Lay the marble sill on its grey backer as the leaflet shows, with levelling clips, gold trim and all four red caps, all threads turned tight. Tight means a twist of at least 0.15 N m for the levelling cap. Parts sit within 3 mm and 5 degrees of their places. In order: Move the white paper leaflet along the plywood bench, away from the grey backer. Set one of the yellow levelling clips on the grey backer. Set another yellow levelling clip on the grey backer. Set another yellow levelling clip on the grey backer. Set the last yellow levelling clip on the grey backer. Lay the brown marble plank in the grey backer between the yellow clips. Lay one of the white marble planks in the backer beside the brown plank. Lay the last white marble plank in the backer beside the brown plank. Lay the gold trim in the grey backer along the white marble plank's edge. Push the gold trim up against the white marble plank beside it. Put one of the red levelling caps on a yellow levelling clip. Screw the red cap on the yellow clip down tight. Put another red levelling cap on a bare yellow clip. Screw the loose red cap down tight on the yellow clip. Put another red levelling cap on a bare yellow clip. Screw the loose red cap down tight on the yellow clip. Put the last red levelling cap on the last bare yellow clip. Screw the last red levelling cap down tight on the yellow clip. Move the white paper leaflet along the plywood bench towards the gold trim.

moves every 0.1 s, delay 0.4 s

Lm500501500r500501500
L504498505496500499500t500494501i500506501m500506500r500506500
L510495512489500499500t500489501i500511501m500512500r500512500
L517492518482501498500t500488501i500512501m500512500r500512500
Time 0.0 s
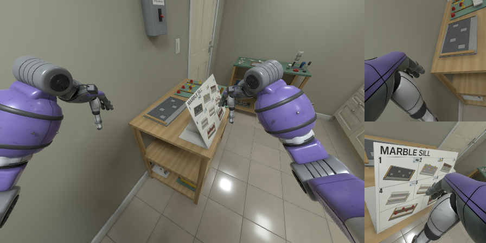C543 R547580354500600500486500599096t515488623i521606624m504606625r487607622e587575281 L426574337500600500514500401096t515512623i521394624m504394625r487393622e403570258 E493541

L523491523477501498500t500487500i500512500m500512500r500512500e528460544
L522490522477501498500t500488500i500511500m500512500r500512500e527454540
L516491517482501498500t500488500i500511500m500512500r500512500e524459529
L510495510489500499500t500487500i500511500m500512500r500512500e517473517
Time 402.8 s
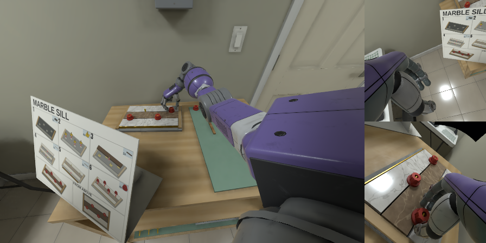C543 R484601390500600500402500481035t515521624i523572626m506572625r490541566e528556329 L368505241515591461532458415030t515476625i523431625m506431625r490460566e410492199 E451541

R500502500500505501500t501508498i500496498m500497499r500500499
R500501500500509500500t500503500i500498499m500497500r500500501
R500500500500514500500i500499500m500496500
R500500500500523500500t500497501i500502501m500496501
R500501500500536500500t501503499i500499500m500500499r500500499e514540479
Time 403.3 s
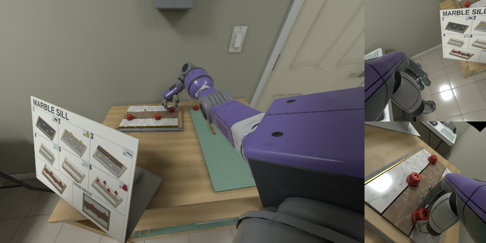C543 R484602390500600500402500482022t515528625i524565626m506566625r490541566e528557329 L368505241515591461532458415030t515476625i523431625m506431625r490460566e410492199 E451541

R500502500500546500500t501509497i499495498m500498498r500500497
R500501499500550500500t501514496i499493498m500496498
R499501499500553500500r500500497e496529477
R499500500500553500500t502512497i499493498m500495499r500500497
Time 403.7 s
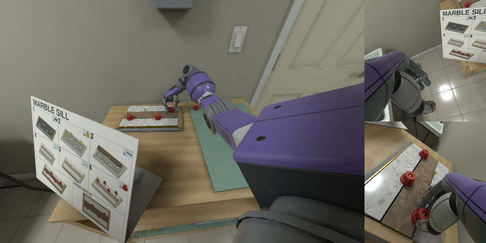C543 R484602390500600500400500504020t515530625i524565626m506564625r490540566e533566325 L368505241515591461532458415030t515476625i523431625m506431625r490460566e410492199 E451541

R499500500500552500500i499492498r500500497
R499500501500553500500r500500497
R499500501500554500500r500500497
R499500501500553499500
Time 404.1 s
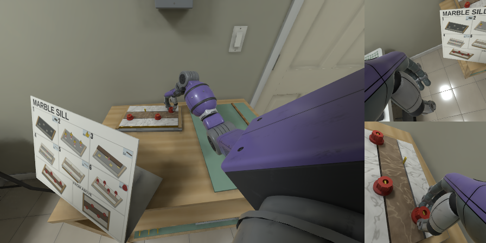C543 R484602390500600500422500563017t514532624i524565625m506563624r490541564e535582315 L368505241515591461532458415030t515476625i523431625m506431625r490460566e410492199 E451541

R500500501499552499500t503514496i499494498r500501497
R500500501499552499500
R500500501500551499500
R500500501500547499500t503514496r500501499
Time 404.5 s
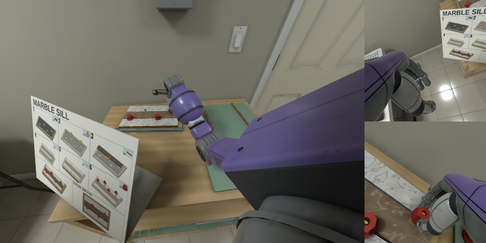C543 R484602390499600500498500600016t514531624i524563625m506561624r490541559e524585309 L368505241515591461532458415030t515476625i523431625m506431625r490460566e410492199 E451541

R500500502500542499500
R500500501499529499500
R501500501499512499500
Rt507514496r499501500
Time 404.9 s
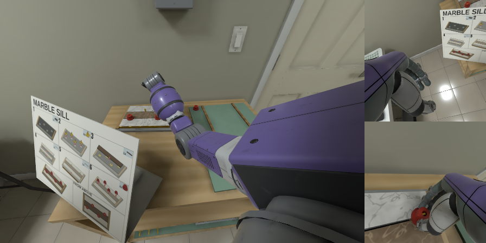C543 R484602390499600500569501573016t514531624i524563625m506561624r490542557e507576311 L368505241515591461532458415030t515476625i523431625m506431625r490460566e410492199 E451541

R501500501500500500500
hold
hold
R501499501499497500500t507513496i499495499
